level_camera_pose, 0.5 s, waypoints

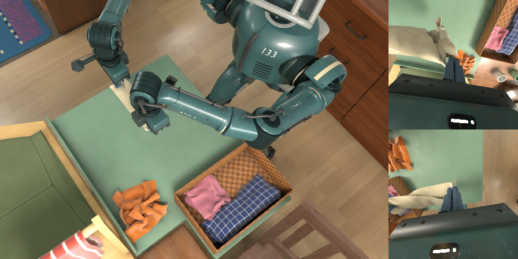R -185 943 581, 1 100 0, -60 0 80, 2. L -77 943 441, 0 100 1, 61 0 -79, 2. Base. Camera 1212, 4 91 42, 100 -4 0
R454736395501600500440500580002 L481736360500600501561500421002 B500500500

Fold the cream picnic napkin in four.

R454736395501600500440500580000 L481736360501600500561500421000
